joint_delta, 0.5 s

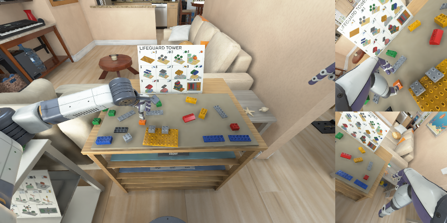R joints 46 73 10 119 84 -115 27, 391 -420 328, 0 0 -100, 100 0 0, 72, tips 15 -12 123, 15 105 124, 6 44 74, -10 40 66, -21 39 60. L joints 77 42 -78 113 51 -77 59, 555 109 87, 0 1 -100, -98 22 1, 42, tips 15 -18 125, 24 -75 125, 7 -75 125, -10 -41 64, -22 -39 59. Torso joints 607. Base. Head 0 45. Camera 131 0 521, 71 0 -71, 0 -100 0

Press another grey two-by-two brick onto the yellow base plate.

R499500501500500500500499t500500500i500500500m500500501r500500500l500500500 L500502540197735682001499t500500500i500500500m500500500r500501501l500500500 B500500500
